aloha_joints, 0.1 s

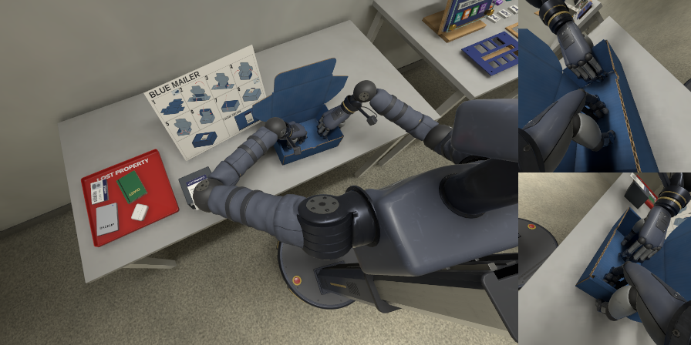R joints 39 23 -49 97 63 -86 -44, 461 -52 26, 2 -17 -98, -9 98 -17, 28, tips 15 32 123, 21 75 125, 4 75 125, -12 74 122, -28 72 109. L joints 47 48 -70 109 70 -50 -17, 454 110 18, 0 0 -100, -35 94 0, 34, tips 15 -23 124, 21 -72 125, 4 -73 125, -13 -74 121, -27 -76 109. Torso joints 677. Base. Camera 21 371 880, 37 -9 -92, -25 -97 -1
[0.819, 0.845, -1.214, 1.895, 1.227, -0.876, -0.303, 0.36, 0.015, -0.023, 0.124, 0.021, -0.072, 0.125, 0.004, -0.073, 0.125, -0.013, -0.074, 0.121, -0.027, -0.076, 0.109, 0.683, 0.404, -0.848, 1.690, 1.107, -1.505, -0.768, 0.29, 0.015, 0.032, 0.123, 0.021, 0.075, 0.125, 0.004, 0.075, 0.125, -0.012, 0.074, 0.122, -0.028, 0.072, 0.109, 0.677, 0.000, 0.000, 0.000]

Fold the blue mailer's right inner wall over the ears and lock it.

[0.814, 0.845, -1.217, 1.888, 1.228, -0.869, -0.311, 0.39, 0.013, -0.021, 0.124, 0.021, -0.073, 0.125, 0.004, -0.073, 0.125, -0.012, -0.074, 0.121, -0.027, -0.076, 0.109, 0.680, 0.412, -0.843, 1.689, 1.113, -1.506, -0.774, 0.14, 0.015, 0.034, 0.122, 0.021, 0.071, 0.124, 0.004, 0.072, 0.125, -0.012, 0.072, 0.121, -0.028, 0.071, 0.109, 0.676, 0.000, 0.000, 0.000]
